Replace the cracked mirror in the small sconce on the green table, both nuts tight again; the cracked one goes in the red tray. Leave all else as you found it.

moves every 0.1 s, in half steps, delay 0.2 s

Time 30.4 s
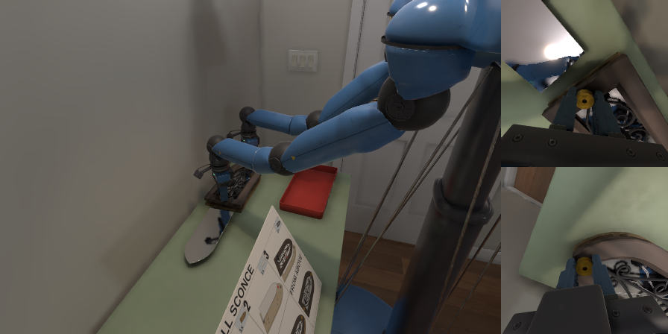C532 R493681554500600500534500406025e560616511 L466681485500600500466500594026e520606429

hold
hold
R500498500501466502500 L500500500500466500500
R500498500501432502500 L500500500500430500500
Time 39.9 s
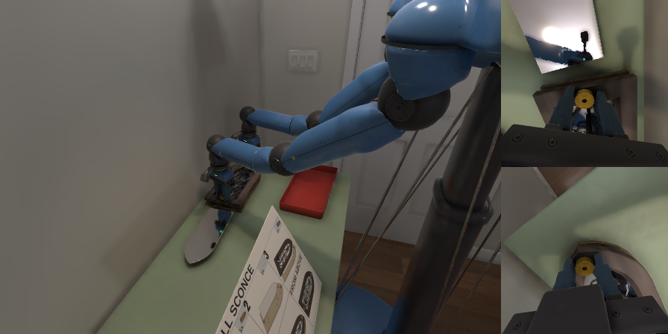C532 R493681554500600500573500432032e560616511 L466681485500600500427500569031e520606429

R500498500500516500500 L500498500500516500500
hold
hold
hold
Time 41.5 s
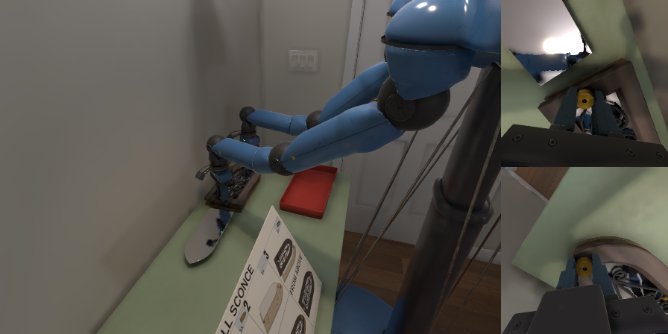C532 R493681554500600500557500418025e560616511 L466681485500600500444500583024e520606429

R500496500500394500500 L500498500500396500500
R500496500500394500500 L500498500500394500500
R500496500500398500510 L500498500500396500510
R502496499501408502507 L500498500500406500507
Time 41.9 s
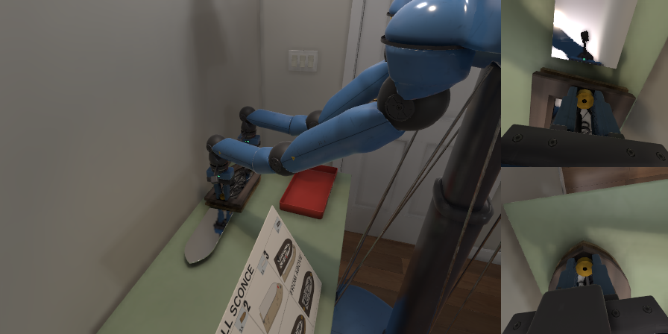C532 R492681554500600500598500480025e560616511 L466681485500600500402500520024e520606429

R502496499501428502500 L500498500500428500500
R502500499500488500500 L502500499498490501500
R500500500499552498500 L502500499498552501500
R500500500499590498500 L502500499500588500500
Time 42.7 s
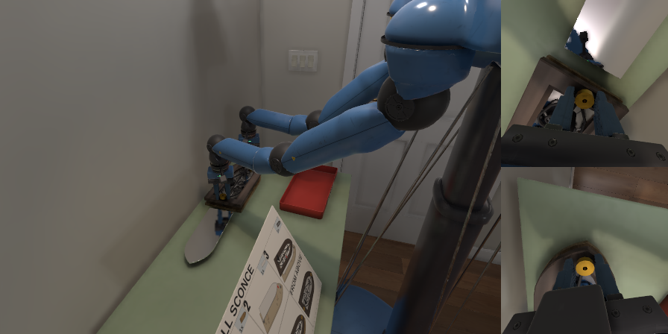C532 R492681554500600500600500491032e560616511 L466681485500600500400500509031e521606429

R500500500500608500489 L501500502500608500489
R500498500500598500500 L500498500500598500500
R500498500500576500500 L500498500500576500500
R502500499500514500500 L500500500500514500500
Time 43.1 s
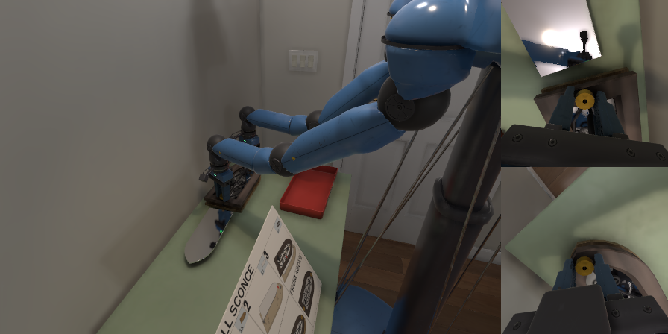C532 R492681554500600500561500420032e560616511 L466681485500600500440500580031e521606429

R502500499500448500500 L500500500500448500500
R502500499500410500500 L502500499500410500500
R502500499500394500495 L500500500500396500500
R502500499500390500500 L500500500500392500496
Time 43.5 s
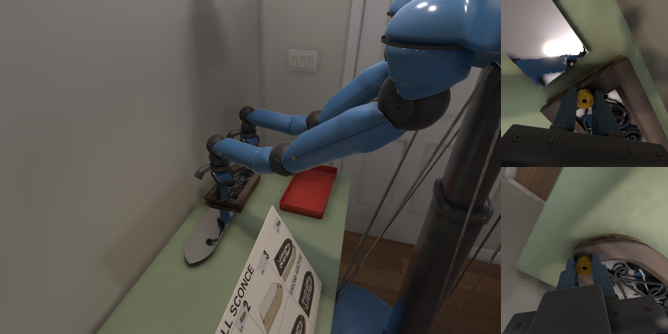C532 R492681554500600500550500413025e560616511 L466681485500600500451500587024e520606429

R502500499500390500500 L500500500500390500500
R500500500500392500500 L500500500500390500500
R500500500500392500510 L500500500500392500510
R500500500500402500507 L500500500500402500507
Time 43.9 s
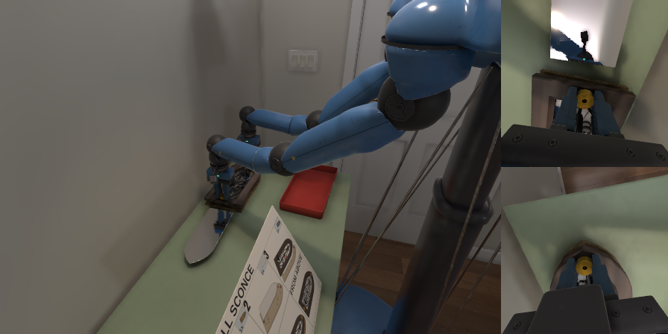C532 R492681554500600500597500477025e560616511 L466681485500600500403500524024e520606429

R500500500500424500500 L500498500500424500500
R500500500500484500500 L500498500500484500500
R500498500500548500500 L502500499500548500500
R500498500500586500500 L502500499500586500500
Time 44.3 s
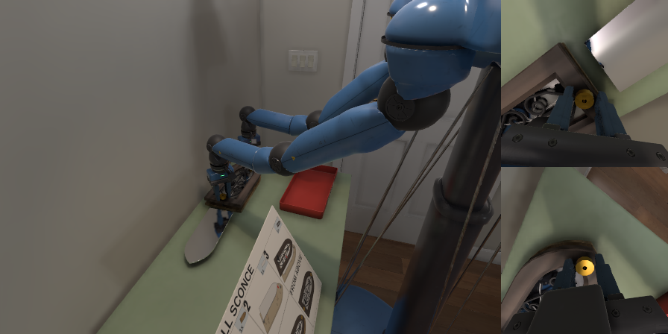C532 R492681554500600500589500546032e560616511 L466681485500600500411500454034e520606429

R502498499500600500500 L500498500500600500500
R502498499500604500500 L500498500500604500500
R500500500500604500500 L500500500500604500500
R500500500500604500500 L502500499500604500500
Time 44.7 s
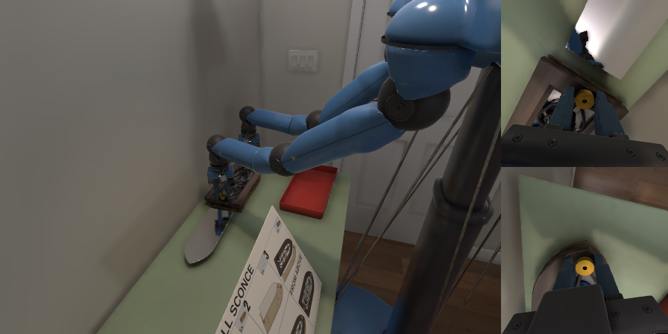C532 R492681554500600500600500504032e560616511 L466681485500600500400500496031e521606429

R500500500500602500489 L500498500500602500489
R500498500501594502500 L500500500500594500500
R500498500501578502500 L500500500500578500500
R502500499500546500500 L502498499500546500500
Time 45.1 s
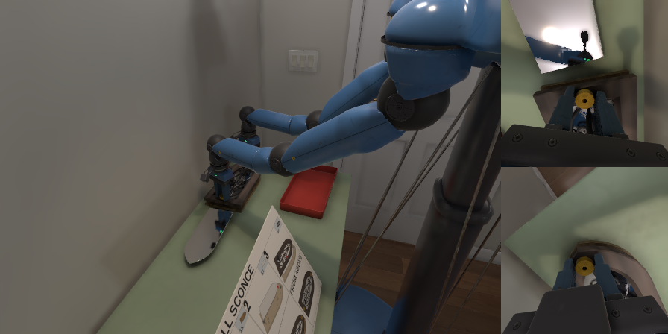C532 R492681554500600500573500432032e560616511 L466681485500600500427500569031e520606429

hold
R502500499500502500500 L500498500
L500498500500500500494
hold
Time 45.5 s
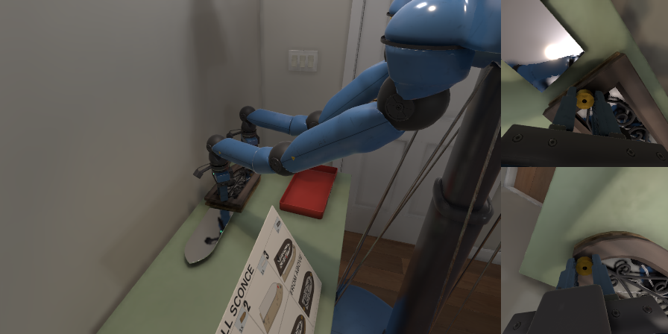C532 R492681554500600500534500406025e560617511 L466681485500600500466500594026e520606429

hold
R500500500500466500500 L500498500500466500500
R500500500500432500500 L500498500500432500500
R502500499500412500500 L500498500500412500500
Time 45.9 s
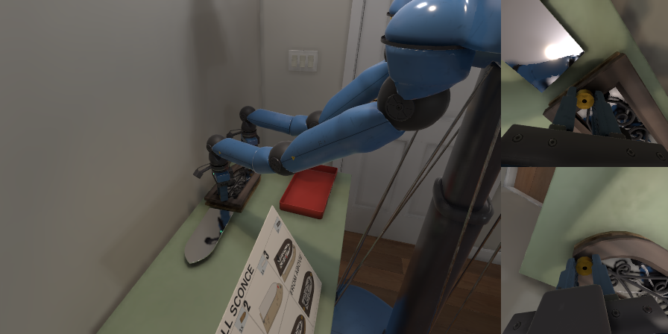C532 R492681554500600500537500407025e560617511 L466681485500600500463500593026e520606429

R502500499500400500500 L500498500500400500500
R502500499500396500500 L500498500501396502500
R500500500500396500500 L500498500500396500500
R500500500502396499500 L500498500500396500500
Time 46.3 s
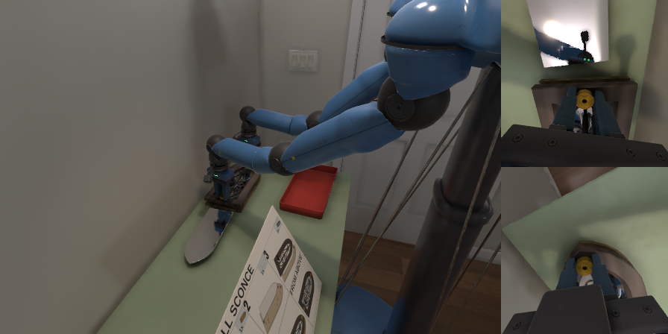C532 R492681554500600500588500453025e560616511 L466681485500600500412500548026e520606429

R500500500500398500510 L500498500500398500510
R500500500500406500507 L500498500500406500505
R500500500500426500500 L500498500500426500500
R500500500500488500500 L500498500500488500500
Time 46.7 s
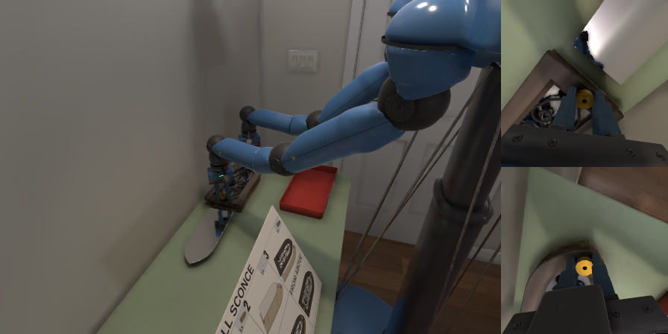C532 R492681554500600499596500528025e560616511 L466681485500600500404500473026e520606429

R500500500500552500500 L502500499500552500500
R500500500500590500500 L502500499500590500500
R502500499500604500500 L502500499500606500500
R502498499500608500500 L500500500500608500500
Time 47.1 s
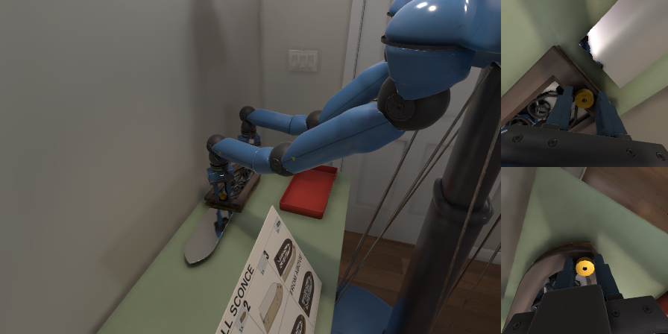C532 R492681554500600500598500522032e560616511 L466681485500600500402500478036e521606429

R500498500500610500500 L500500500500610500500
R500500500500610500500 L500498500500610500500
R500500500500608500489 L500500500500608500490
R500500500500598500500 L500500500500598500500
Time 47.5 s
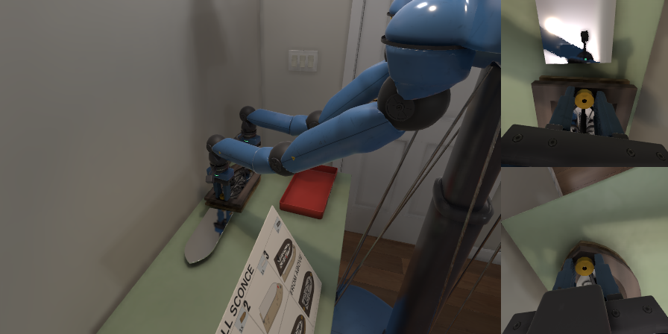C532 R493681554500600500588500452032e560616511 L466681485500600500413500549031e520606429

R500498500500576500500 L500500500500576500500
R500498500500514500500 L500500500500514500500
R500498500500450500500 L500500500501448502495
R500498500500412500500 L500500500501410502500
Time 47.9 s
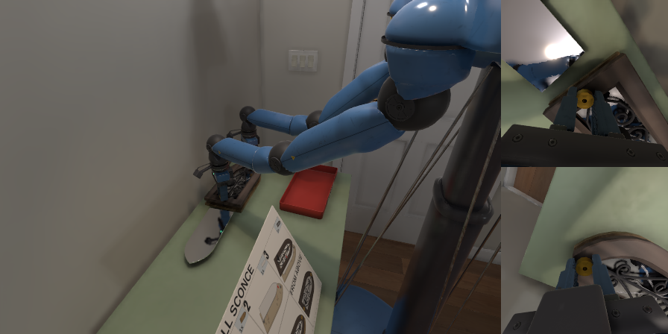C532 R493681554500600500534500406025e560616511 L466681485500600500467500594024e520606429

R500498500500394500495 L500500500500396500500
R500498500500390500500 L500500500500392500500
R499498498500390500500 L500500500500390500500
R499498498500390500500 L500500500500390500500
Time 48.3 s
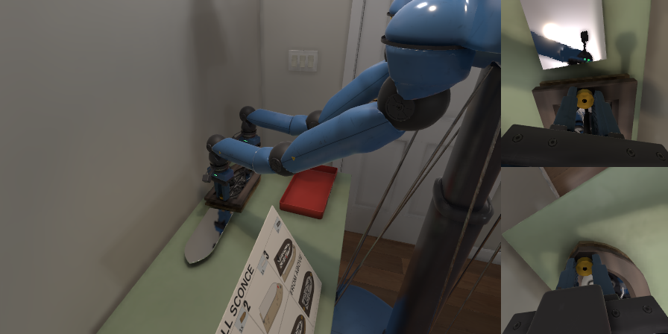C532 R493681554500600500585500448025e560616511 L466681485500600500415500553024e520606429

R500498500500392500510 L500500500500392500510
R500498500500402500507 L500500500500402500507
R500498500500424500500 L500500500500422500500
R500498500500486500500 L500500500500484500500
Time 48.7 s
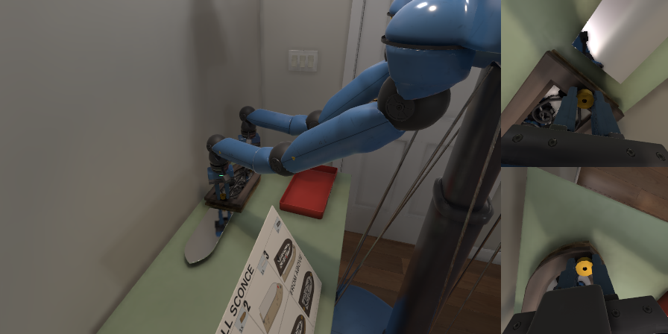C532 R492681554500600500596500527025e560616511 L466681485500600500404500474024e520606429

R502500499500548500500 L500500500500548500500
R502500499500584500500 L502498499500586500500
R502500499500600500500 L502498499500600500500
R500500500500604500500 L502500499500604500500
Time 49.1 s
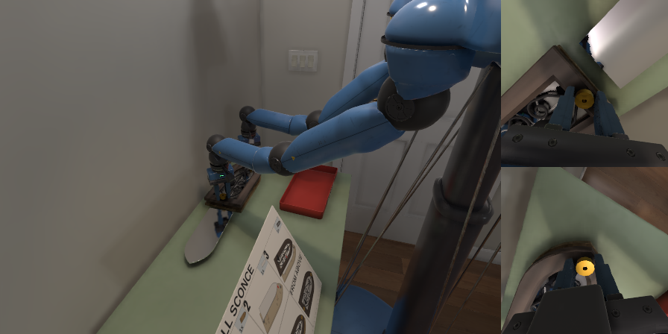C532 R492681554500600500597500523032e560616511 L465681485500600500403500477031e520606429

R500500500500604500500 L500500500500604500500
R500498500500604500500 L500500500500604500500
R500500500500602500489 L500498500500602500489
R502500499500594500500 L500498500500594500500
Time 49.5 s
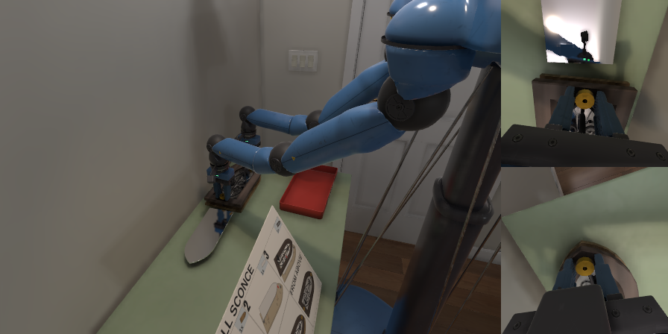C532 R492681554500600500585500447032e560616511 L466681485500600500415500553031e521606429

R502498499500580500500 L500500500500580500500
R500498500500546500500 L500500500500546500500
R500498500500516500500 L502498499500516500500
R500498500501502502494
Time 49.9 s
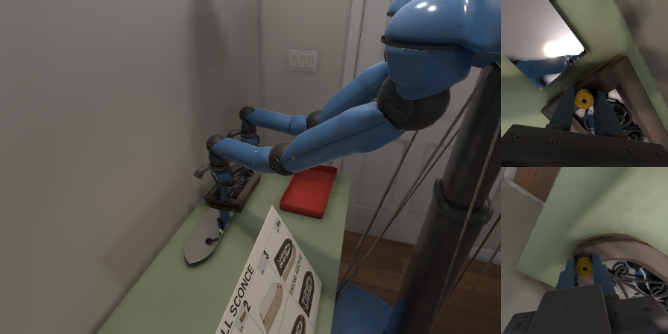C532 R493681554500600500540500408026e560616511 L466681485500600500460500592030e520606429

hold
hold
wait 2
R500498500500466500500 L500498500500466500500
R500498500500432500500 L500498500501430502500
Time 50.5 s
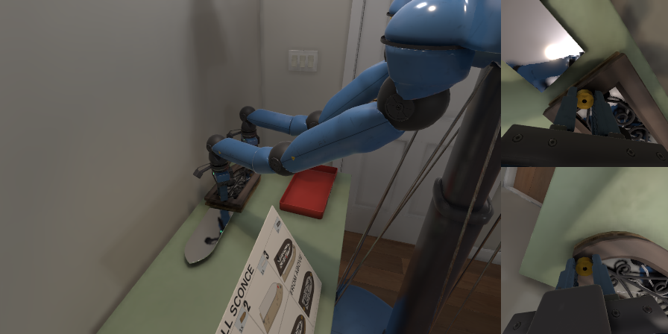C532 R492681554500600500534500406026e560616511 L466681485500600500467500594024e520606429

R500498500500412500500 L500498500501412502500
R500498500500400500500 L500498500500402500500
R500498500501396502500 L500498500500396500500
R500498500501396502500 L500498500500394500500
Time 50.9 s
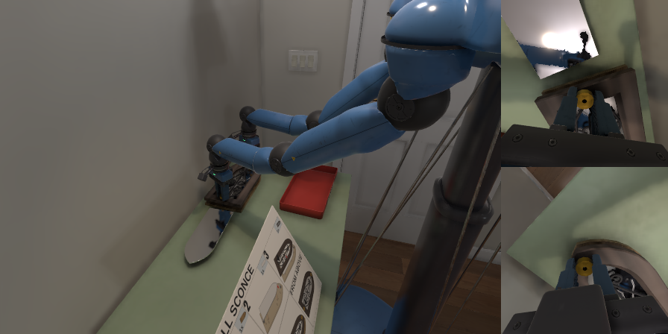C532 R492681554500600500570500429026e560616511 L466681485500600500430500572024e521606429

R500498500500396500500 L500498500500394500500
R500498500500398500510 L500498500500398500510
R500498500500406500506 L500498500500408500507
R500498500500426500500 L500498500500428500500
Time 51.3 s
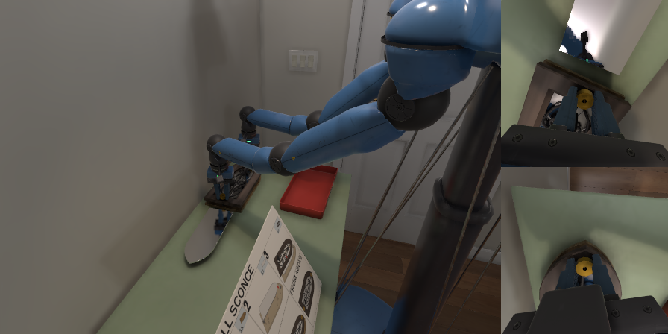C532 R492681554500600500600500500026e560616511 L466681485500600500400500500024e520606429

R502498499500488500500 L500498500500488500500
R502500499500552500500 L502500499500552500500
R502500499500590500500 L502500499500590500500
R500500500500606500500 L502500499500604500500
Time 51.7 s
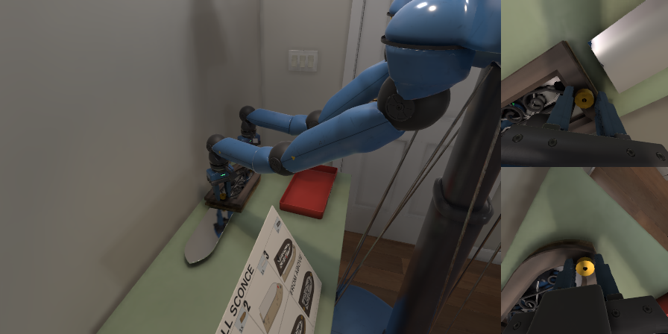C532 R492681554500600500590500544032e560616511 L465680485500600500410500457034e520606429

R500500500500608500500 L500498500500608500500
R500500500500610500500 L500500500500610500500
R501500497500610500500 L500500500500610500500
R501500497500608500489 L502500499500608500489
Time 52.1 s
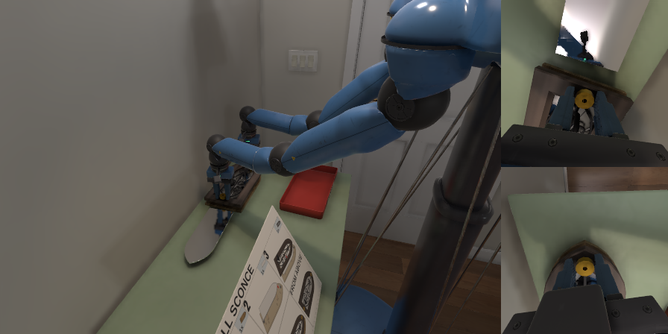C532 R492681554500600500596500471032e560616511 L466681485500600500404500529031e521606429

R500498500500598500500 L502498499500598500500
R500498500500576500500 L502498499500576500500
R500498500500514500500 L500500500500514500500
R502498499500448500500 L500500500500448500500
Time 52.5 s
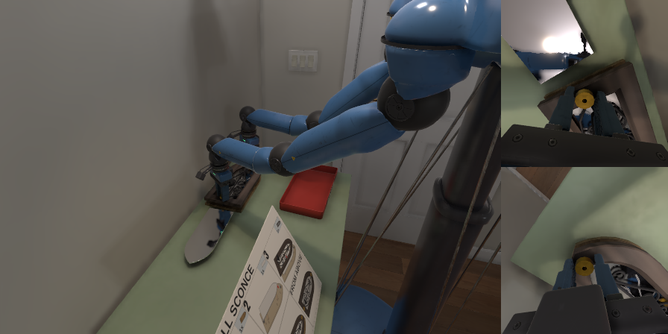C532 R492681554500600500546500411027e560616511 L466681485500600500455500589029e521606429

R500498500500410500500 L500500500500410500500
R500498500500396500494 L500500500500396500496
R500498500500390500500 L500500500500390500500
R500498500500390500500 L500500500500390500500
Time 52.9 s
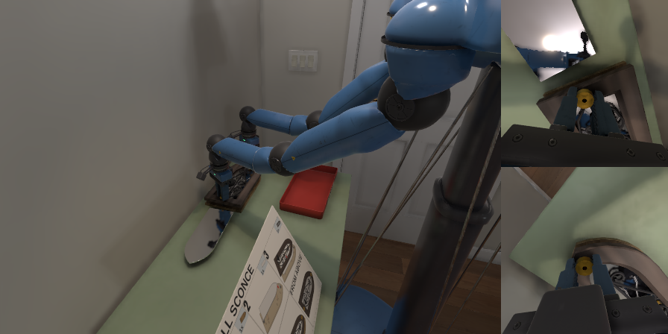C532 R492681554500600500565500424026e560616511 L466681485500600500435500576024e520606429

R500498500500390500500 L500500500500390500500
R500498500500392500510 L500500500500392500510
R500498500500402500505 L500500500500402500507
R500498500501424502500 L500498500500424500500
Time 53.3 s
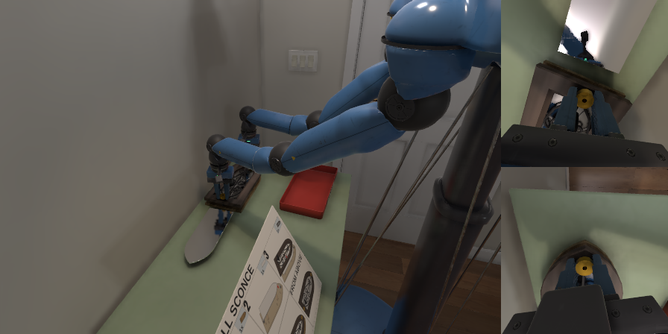C532 R493681554500600500600500498026e560616511 L466680485500600500400500503024e520606429

R500498500500484500500 L502498499500484500500
R500500500500548500500 L502500499500548500500
R500500500500586500500 L500500500500586500500
R502500499500600500500 L500498500500600500500
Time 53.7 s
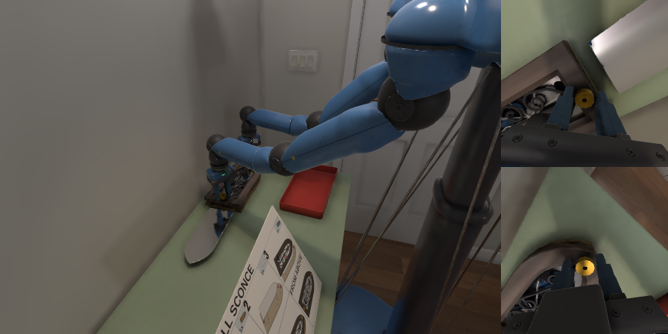C532 R492681554500600500590500544035e560616511 L466680485500600500410500456034e521606429

R500500500500604500500 L500498500500604500500
R502500499500604500500 L502500499500604500500
R500498500500604500500 L500500500500604500500
R500500500500604500490 L500500500500602500489
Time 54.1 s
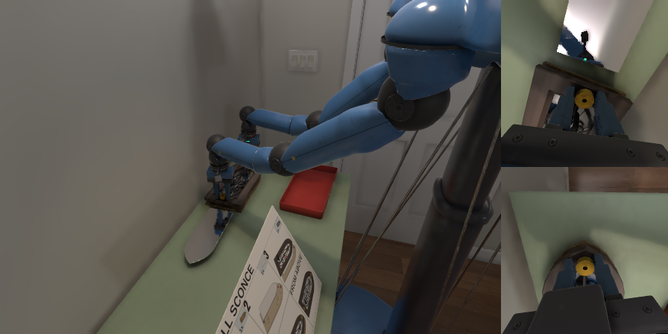C532 R492681554500600500597500475031e560616511 L466680485500600500403500526031e520606429

R500500500500594500500 L500498500500594500500
R502500499500578500500 L502498499500580500500
R502498499500546500500 L500500500501546502500
hold
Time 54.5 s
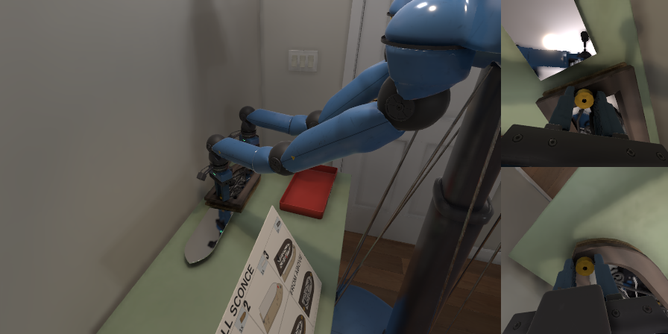C532 R492681554500600500559500419031e560616511 L466681485500600500441500581031e520606429

L500500500500502500500
R500498500500500500494 L500500500500500500494
hold
hold
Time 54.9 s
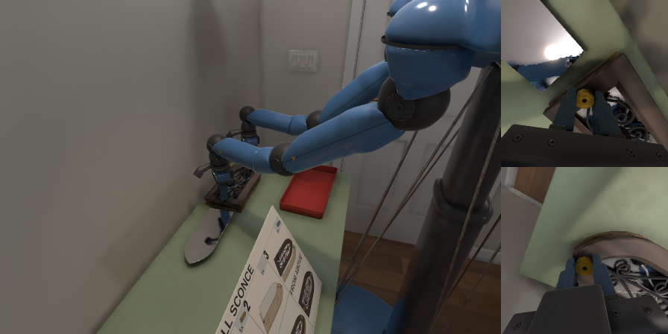C532 R492681554500600500534500406026e560616511 L466681485500600500467500594026e520606429

hold
R500498500500466500500 L500500500500466500500
R500498500500430500500 L500500500500432500500
R500498500500412500500 L500502500500412500500
R500498500500402500500 L500502500500400500500
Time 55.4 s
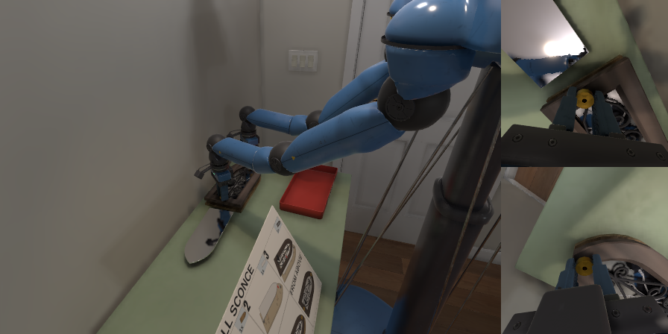C532 R492681554500600500550500413026e560616511 L466681485500600500451500587026e520606429

R500498500500396500500 L500502500501396502500
R500498500500394500500 L500502500500394500500
R500498500500396500500 L500502500500396500500
R500498500500398500510 L500500500500398500510
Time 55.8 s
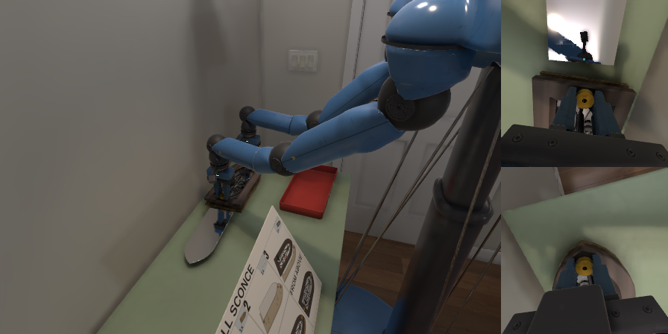C532 R493681554500600500596500471026e560616511 L466681485500600500405500530026e521606429

R500498500500406500505 L502500499500406500505
R500498500500426500500 L502502499500426500500
R500498500500488500500 L502502499500488500500
R500500500500552500500 L500502500500552500500
